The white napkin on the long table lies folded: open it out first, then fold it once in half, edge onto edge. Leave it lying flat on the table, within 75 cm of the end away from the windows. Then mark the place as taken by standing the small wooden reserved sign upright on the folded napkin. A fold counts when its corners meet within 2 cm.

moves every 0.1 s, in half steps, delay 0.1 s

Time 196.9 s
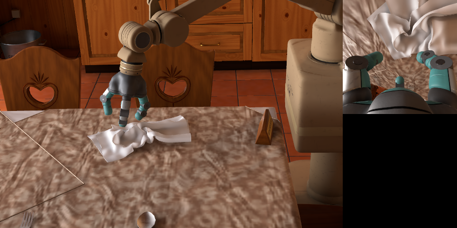C528 R463677592481597484590510457077t500451619i542524620m458524620e563603658

R543502502505472484500
R540504501505472484500
R540504501505472484500
R539504502505474484500
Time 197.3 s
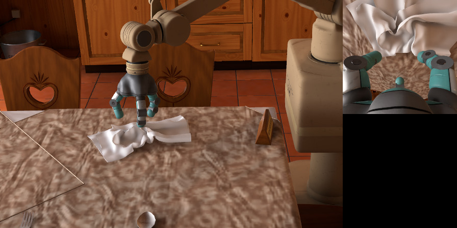C528 R471678593494599485597502474080t500449619i543525620m456525620e564602658

R534502501504478486500
R523502501503484491500
R511500501
hold
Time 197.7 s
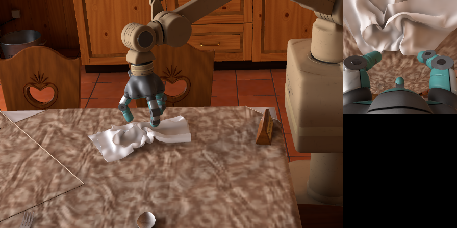C528 R477679593505599488599494488081t500449619i544525620m456525620e564603657

hold
R500518500
R500538500499500498500
R500552500499498498500
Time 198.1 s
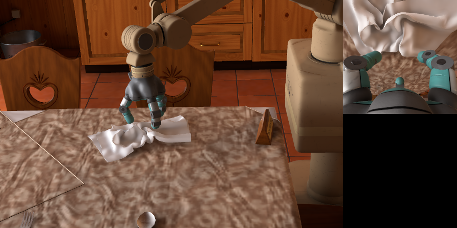C528 R477683593505599488599493488081t500449619i544525620m456525620e563605657

R500556500
R500548500499498498500
R500536500
R501526502
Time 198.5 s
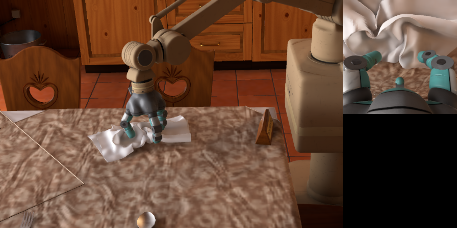C528 R477693593507599487599492490081t500449619i544525620m456525620e561610656

R501518502
R501516502
R500516500t500498500i502501500m498501500
R504508499503500501500t500495500i505503500m495503500
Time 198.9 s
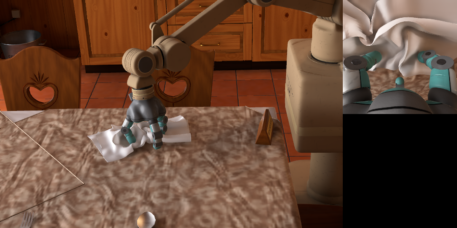C528 R477697593507599487599492490081t500449619i544525620m456526620e561612655

R506504500t500498500i502501500m499501500
R506504500t500495500i505503500m497502500
R506504498t500497501i504502500m499500500
R508504497502500499500t500494501i507504500m497502500
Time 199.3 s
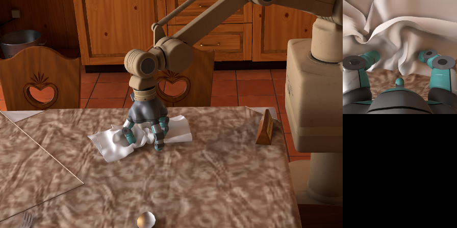C528 R478697593506599489599493490087t500446619i546526619m453527620e561611655

R508504497t500496501i505503500m499501500
R508504497t500493500i507504500m496502500
R506504500t500495500m498501500
R506504500502500499500t500492500i508504500m495503500
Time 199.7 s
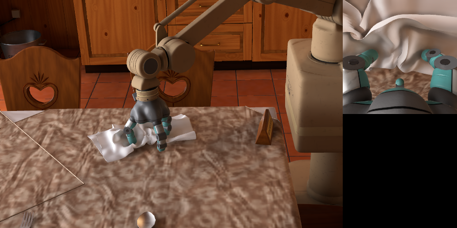C528 R480697593505599490599494490097t500440620i552530619m450529620e562609655

R506504498t500495500i506503500m497501500
R508504497t500492499i508505499m495503500
R508504499
R506502500500500500500t500492499i509505499m494503500
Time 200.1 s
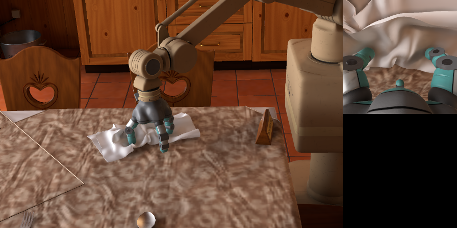C528 R481697593505599491599494490109t500434619i557533619m447531620e563609654

R506502498i506503500m497502500
R506502498t500493499i507504499m495503500
R508500499500500500500
R508500499t500493499i506503499m494503500
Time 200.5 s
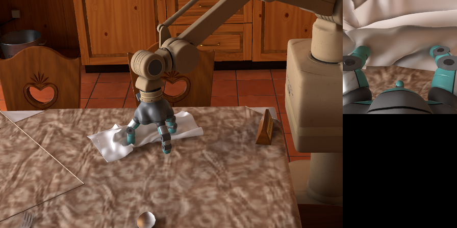C528 R482697593505600492599495490123t500427619i565537619m442534620e563608654

R506500500t500496500i501501501m496502500
R506500500500500500500t500494500m495503500
R506500500t500493499i501501501m493504499
R506500498t500493499i502501501m494504500
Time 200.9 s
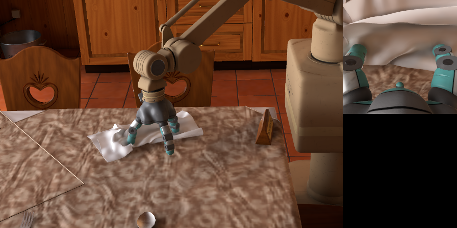C528 R484697592504600492599495490133t500418618i568539619m434538620e564606654

R506500498i502501501
Rt500502501i501501500
Rt500505502
Rt500504502
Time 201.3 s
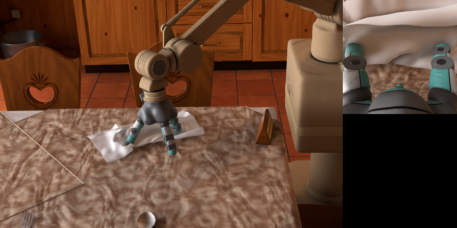C528 R485697592504600492599495490133t500416618i571541619m430541619e565606654

Rt500503502
R500502500500500500500t500503502
hold
R502502499
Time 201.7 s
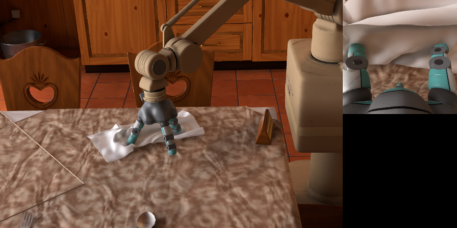C528 R485697592504600492599495490133t500418619i569540620m430540620e565606654

R514502497t500503501
R528502497
R542502494i501501498
R548502492i502501498
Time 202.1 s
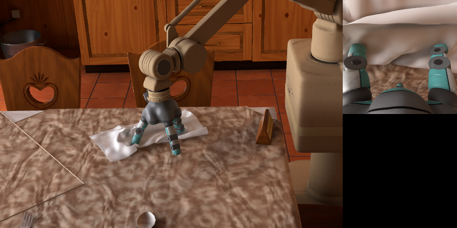C528 R490697592504600492599495490133t500420620i568539621m430540620e567602654

R552502491t500502501i502501497
R554502490
R556502492i501501497
R552502493i502501497
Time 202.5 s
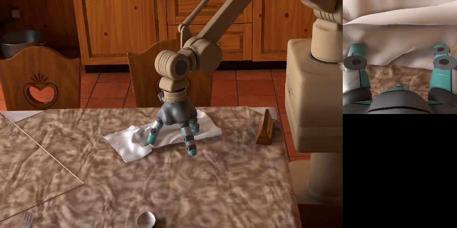C528 R500697590504600492599495490133t500419619i569540619m430540620e571597653

R544500494i501501500
R534498493
R516482497502508499500i500500502
R498462501504516499500t500503501i495497502m502499500
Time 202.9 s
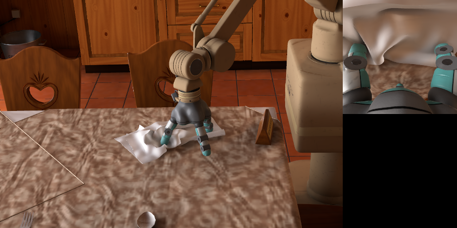C528 R508697589504600492599496489133t500420620i571541618m430540620e575592653

R475448502504522501500t500504500i493496501m504497500
R454444503504526501500t500505499m505497499
R438450504504532501500t500507499i494497499m506496499
R424458506507534502500t500509499i493496499m507496499
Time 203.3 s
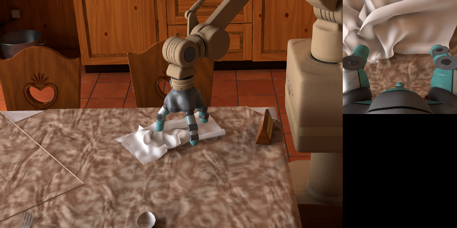C528 R499685589502600496595497468125t500427620i563536620m437536620e575591654

R418468506507534502500t500510500i491495500m508495500
R419476504505532503500t500511500i491495500m509495500
R423482505505530503500t500511500i490494500m510494500
R436488505505524503500t500511500i490494500m509495500
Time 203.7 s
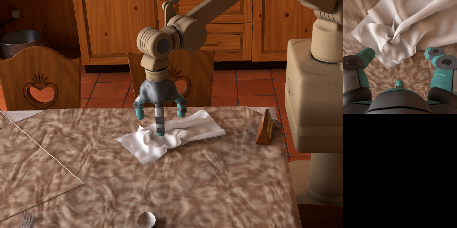C528 R484679590501600500586499448105t500438620i554531620m445532620e569599653

R463494502503514501500t500501500i497498500m502499500
Rt500510499i486492499m513493499
Rt500502500i498499500m501499500
Rt500503500i499499500m503498500
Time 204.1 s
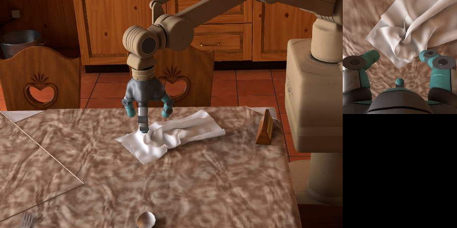C528 R477678590500600502581501441084t500447620i544526620m454526620e564608652

R501500502501498502500i501501500
R506502513501490502500t500501500
R512508523500480500500t500502500i499499500m501499500
R514516529497472499500i497499500m503498500
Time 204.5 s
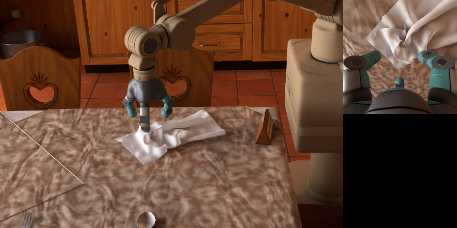C528 R478679593499600502585501447083t500448620i544526620m455526620e565605654

R513528525497468499500t500505499i493496499m507496499
R510536518500466500500t500502500i498499500m502499500
R506542513500466500500t500505499i495497499m505497499
R503542509500468500500t500499500i502501500m499501500
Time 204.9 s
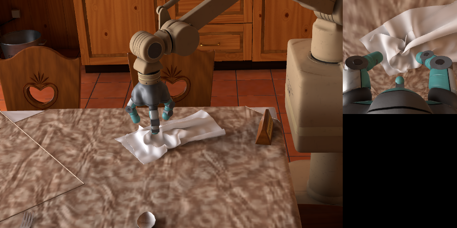C528 R480687597499600500595501470074t500452619i540523619m459524620e566602655

R502538506499470498500t500499500
R503530503499476498500
R501524502500482500500
R501520502
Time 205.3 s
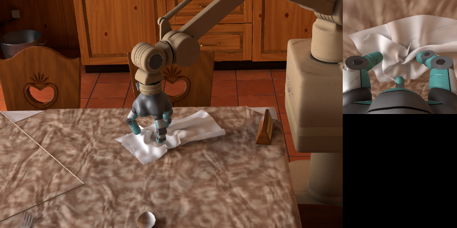C528 R480694598500600500599500488076t500451619i542524619m458524620e564605655

R500518500
R500516500500500500500
R500514500t500498500i502501500m498501500
R500508500t500495500i505503500m495503500
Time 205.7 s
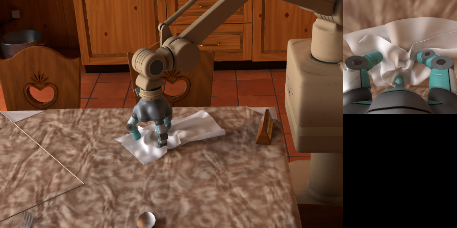C528 R480697598500600500599500489077t500451619i542524619m458524620e564606655

Rt500495500
Ri506503501m494503500
Ri506503501m494503500
Rm494503500
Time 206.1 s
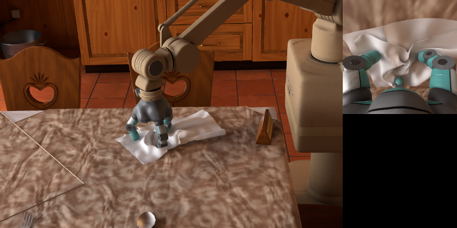C528 R480698598500600500599500489084t500447619i545526619m455526619e563607654

Ri506503501m495503501
Rt500497500i508505500m493504500
Ri508505500
Ri507504500m494503500
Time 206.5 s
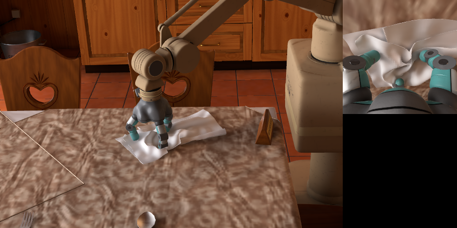C528 R480698598500600500599500489092t500445619i549528619m450529619e563607654

Rt500498500i506504500
Rt500497500i508504500m494503500
hold
Rt500498500
Rt500498500i506503499m494503500
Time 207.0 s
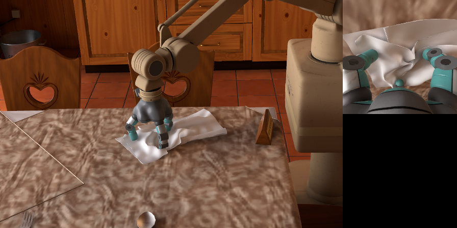C528 R480698598500600500599500489100t500442619i553531620m447530619e563607654

Rt500497500i507504499m494503500
Rt500497500
hold
Rt500497500i504502500m494503499
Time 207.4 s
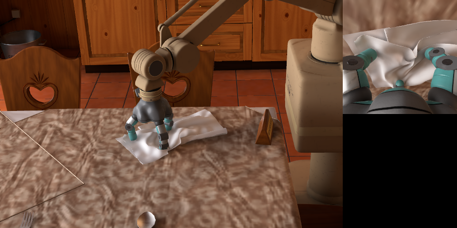C528 R480698598500600500599500489105t500439619i557533619m446531620e563607655

Rt500497500i503502500m493504499
Rt500497500
Rt500496500i504502500m491505499
hold
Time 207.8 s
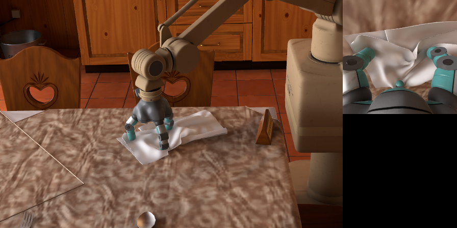C528 R480698598500600500599500489113t500435620i560534619m442533620e563607655

hold
Rt500497500i503502500m493504498
Rt500496500i503502500m493504498
Rt500495500
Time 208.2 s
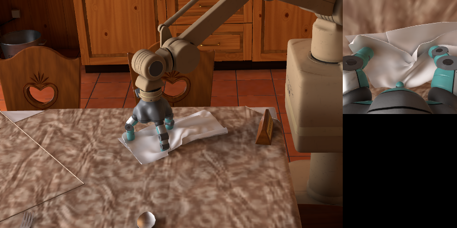C528 R480698598500600500599500489119t500433620i562536619m438536619e563607654

Rt500493500i504502500m493504498
hold
Rt500493499i505503499m493504498
Rt500494499m493504498
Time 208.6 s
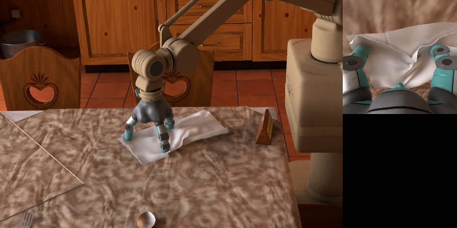C528 R480698598500600500599500489129t500426620i565538620m434538619e564607654

Rt500492499i505503499m492505498
Rt500494499
Ri500500501m497502499
Rt500497499i499500501m498501499
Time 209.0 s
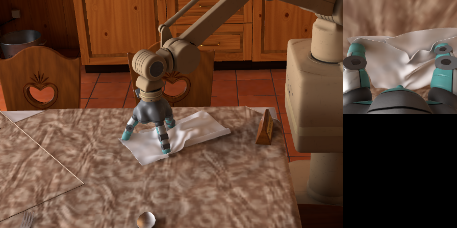C528 R480698598500600500599500489133t500418619i571541618m426543617e564607654

Rt500498499m499500500
Rt500499500m501500500
Rt500503501i499499501m504498502
Rt500503502m504498503
Rm504498502
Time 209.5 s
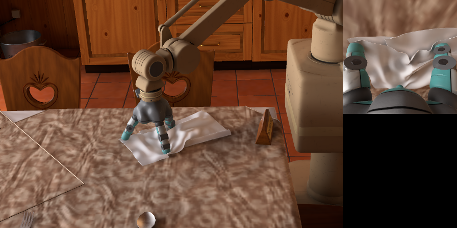C528 R480698598500600500599500489133t500418619i570541619m428542618e564607654

Rt500502501m503498502
Rm503498502
Ri499499501
hold
Rt500501500
hold
R502488499t500501500m502499501
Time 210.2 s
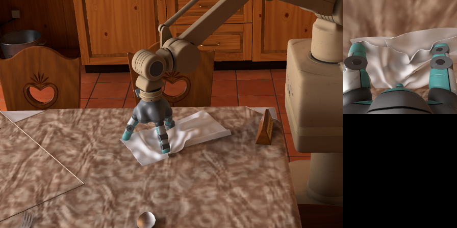C528 R480698598500600500599500489133t500420619i570540620m430540620e564607654

R502470499i499499500
R501444502i500500499m501500500
R501426502t500499500m499501499
R501424502i502501499
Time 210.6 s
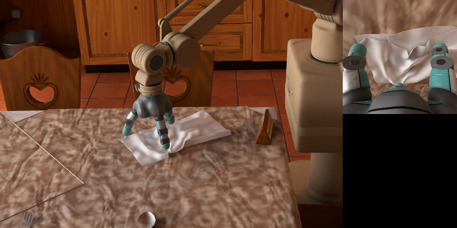C528 R480692598500600500599500489133t500421620i568539621m432539621e565604655

R500434500
R500460500
hold
hold
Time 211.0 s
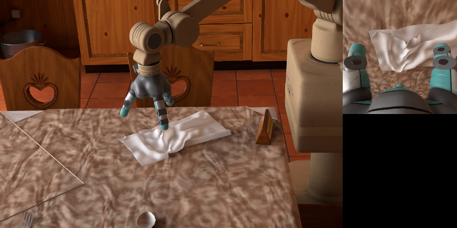C528 R480678598500600500599500489133t500419619i570540619m431540620e567598657

hold
hold
Rt500496498i503502498m496502498
Rt500488493i510506493m490506493
Rt500482487i516509487m484509487
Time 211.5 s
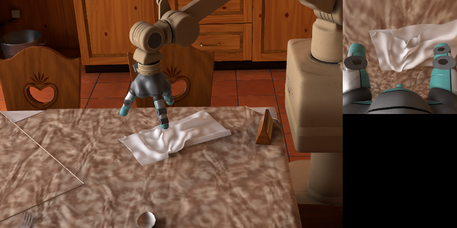C528 R480678598500600500599500489133t500415617i573542618m427542617e567598657

Rt500482485i517510485m484509485
Rm488507487
Rt500493493i507504492
hold
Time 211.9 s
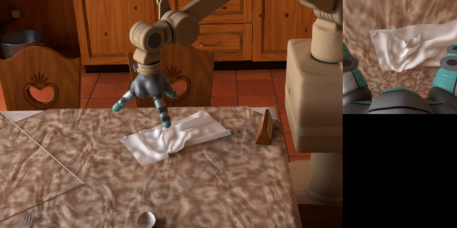C528 R480678598500600500599500489133t500398603i587550604m413550605e567598657

hold
R503500497500498500500t500501501i499500500m499501498
R505502496500496500500t500505505i497498504m501499502
R506504494500494500500i496498504
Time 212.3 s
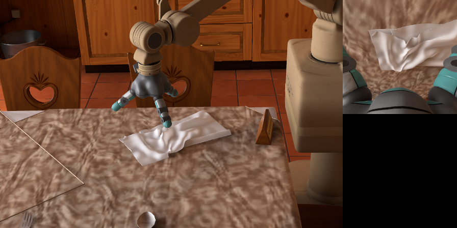C528 R481678597500600500600500490133t500397603i588551604m413550605e567598657

R506504494500494500500t500506505i495497505m502499502
R506502494500496500500t500505504i492496507m505497504
R507502496500496500500t500506505i496497504m507496506
Rt500506506i495497505m504498504
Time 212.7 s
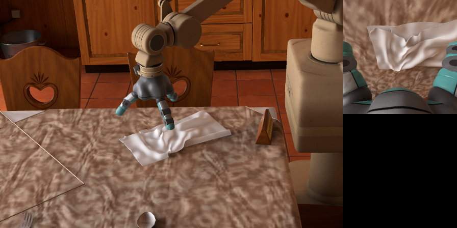C528 R482679596500600500600500494133t500404609i582547610m417548609e568598656

Rt500501501i500500501m500500501
Rt500505504i493496506m506496505
Rt500501501i499499501m501499501
Rt500504502i497498502
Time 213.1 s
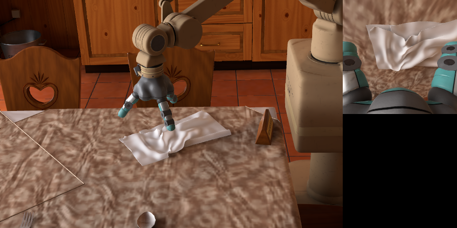C528 R482680596500600500600500495133t500409613i578545613m421546613e568598656

R503500497t500505503i496498502m501500500
R504502494t500505503i495497503m504498502
R506504494t500505503i496498503m506496504
R507504496t500506503i496498503m507496503
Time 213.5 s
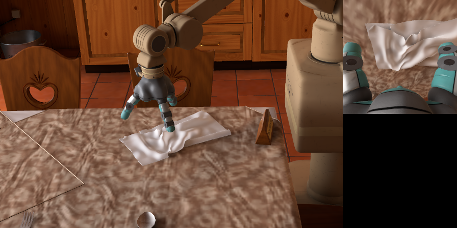C528 R483680595500600500600500495133t500414616i574543616m426543617e568598656

R507502496t500507503i494497503m507496501
R504502494t500504502i496498503m504498500
R503502497t500504502i497498502
Rt500504501i496498501
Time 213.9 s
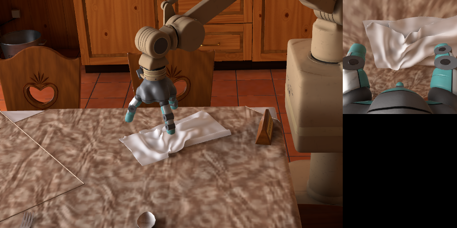C528 R484681594500600500600500495133t500420619i570540619m435538621e569598655

Rt500506502i492495503m504498502
Rt500501500i499500500m499500500
R501500504497500499500i501500500m500500499
R503506516492500496500t500502501i498499501m503498501
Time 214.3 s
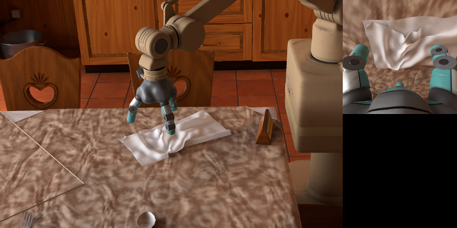C528 R484681594500600500600500495130t500424620i566538621m436537621e569598655

R503516528487498494500t500499499i501500499m498501499
R503534528482498491500
R503548520480498490500t500498499
R501546510482498491500
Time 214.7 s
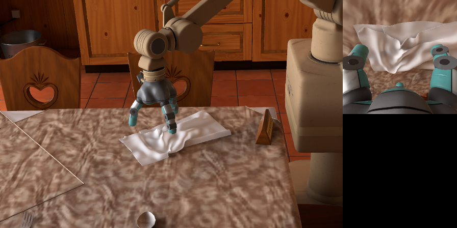C528 R485687599505599489600494496131t500423620i566538620m435538620e567596659

R500534506487498494500
R501524502492498496500
R500518500
R500516500
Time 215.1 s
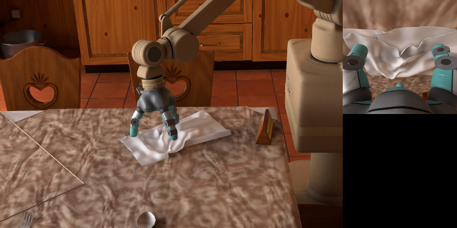C528 R485694600510598481599490498133t500423620i567538620m434538620e564599660

R501516502t500498500i502501500m498501500
R502510499t500495499i505503499m495503499
R501502497503500501500t500499500i501501500m498501500
R501504496t500497499i503502499m497502499
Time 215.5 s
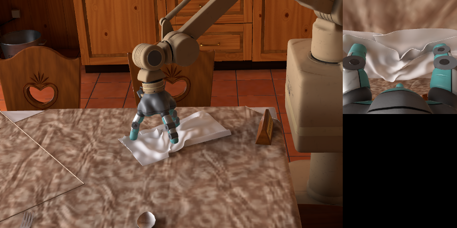C528 R485696600510598482599490498133t500420619i570540619m430540619e563601660

R503504497m499500499
R503504497500500500500t500494497i504503497m496502498
R503506495t500498499i501501499m499500500
R503506495501500502500t500495497i503502497m497502498
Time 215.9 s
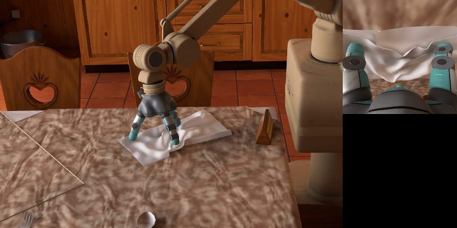C528 R485697599509598483599490498133t500416618i573542618m428542618e564601659

R503508495t500499500i501500499m501499501
R503508495t500496497i503502496m498501498
R503510495500502500500t500501501i500500499m501500500
R504510494t500498499i502501497m497502498
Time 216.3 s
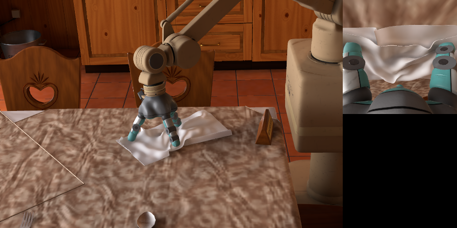C528 R486697599509598485600491498133t500413616i575543616m428542618e564602659

R502510493499500503500t500501500i499500498m498501498
R500510494t500499499i502501497m495503496
R503510495t500504502i497498501m500500499
R503510495499500498500t500502500i499499501m497502497
